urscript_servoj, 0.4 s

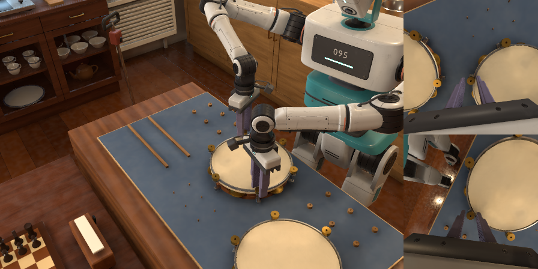R joints 120 45 -126 123 -79 67 148, 373 -195 73, 0 0 -100, 98 19 0, 34. L joints 94 6 -98 60 -82 85 -147, 554 25 77, 0 0 -100, -35 -94 0, 34. Torso joints 384. Base. Camera 1224 536 953, -52 -58 -62, -72 69 -5
servoj([2.0923, 0.7904, -2.2007, 2.1490, -1.3835, 1.1764, 2.5836]) # right
rq_move(188) # right
servoj([1.6423, 0.1042, -1.7152, 1.0458, -1.4380, 1.4891, -2.5651]) # left
rq_move(188) # left
set_torso([0.384])
set_base([0.000, 0.000, 0.0000])

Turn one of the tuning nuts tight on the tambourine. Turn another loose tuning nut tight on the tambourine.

servoj([2.0492, 0.8100, -2.1515, 2.1463, -1.4017, 1.2141, 1.7614]) # right
servoj([1.6514, 0.1041, -1.7357, 1.0505, -1.4211, 1.4737, -1.7452]) # left
